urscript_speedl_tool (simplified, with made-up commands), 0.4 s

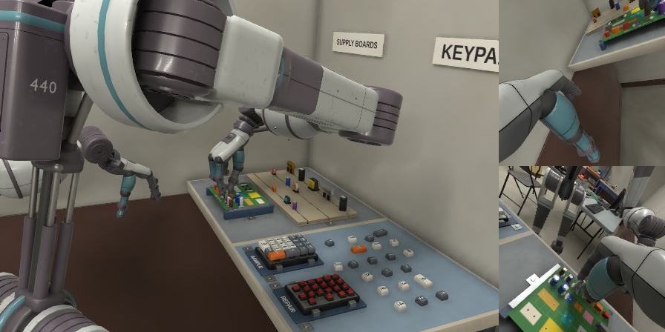R -62 461 1169, -3 100 -2, -80 -4 -60, 0, tips 22 43 153, 25 70 155, 9 56 79. L -332 542 1227, 1 100 5, -57 5 -82, 119, tips 21 14 152, 30 -130 154, 6 -130 154. Base. Camera 528, 1 32 95, 100 -2 0

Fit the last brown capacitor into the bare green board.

right: speedl(in_tool([-0.002, 0.002, 0.009, 0.00, 0.00, 0.00]), a=5)
right: rq_move(254)
right: set_thumb([0.000, 0.000, 0.000])
right: set_index([0.000, 0.000, 0.000])
right: set_middle([0.000, 0.000, 0.000])
left: speedl(in_tool([0.000, 0.000, 0.000, 0.00, 0.00, 0.00]), a=5)
left: rq_move(0)
left: set_thumb([0.000, 0.000, 0.000])
left: set_index([0.000, 0.000, 0.000])
left: set_middle([0.000, 0.000, 0.000])
set_base([0.000, 0.000, 0.000])
